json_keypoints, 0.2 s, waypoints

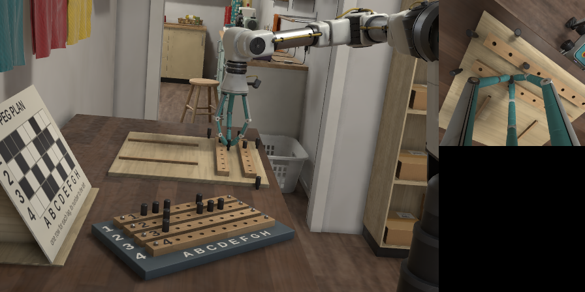R 458 -500 42, 0 0 -100, -12 99 0, 10, tips 0 -12 200, 9 6 200, -10 6 200. Base. Camera 471 1026 453, 1 -96 -27, -100 -3 9
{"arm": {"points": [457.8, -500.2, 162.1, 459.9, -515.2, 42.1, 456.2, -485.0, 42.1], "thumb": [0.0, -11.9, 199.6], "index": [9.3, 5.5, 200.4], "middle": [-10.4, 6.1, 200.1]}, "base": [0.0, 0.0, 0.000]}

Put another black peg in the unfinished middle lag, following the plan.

{"arm": {"points": [459.0, -495.8, 199.6, 460.0, -505.0, 79.6, 457.5, -485.2, 79.7], "thumb": [0.0, -6.0, 197.6], "index": [0.3, 0.5, 196.3], "middle": [-1.4, 1.1, 196.1]}, "base": [0.0, -0.7, 0.000]}
